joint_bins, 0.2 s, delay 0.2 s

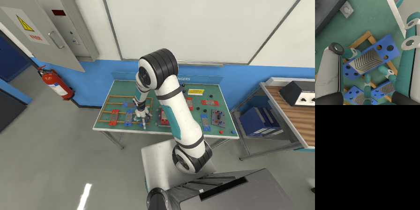R joints -22 35 121 0 24 -47, 463 167 21, 0 0 -100, 36 93 0, 61, tips 0 -39 140, 113 -37 129, 22 31 140, -23 31 141, -113 -37 129. Torso joints 692. Base. Camera 12 168 828, 56 -16 -82, -27 -96 0

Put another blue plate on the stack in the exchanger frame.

128 128 128 128 128 128 81 128 135 124 125 129 131 124 124 126 132 124 126 130 129 130 128 128 128 128
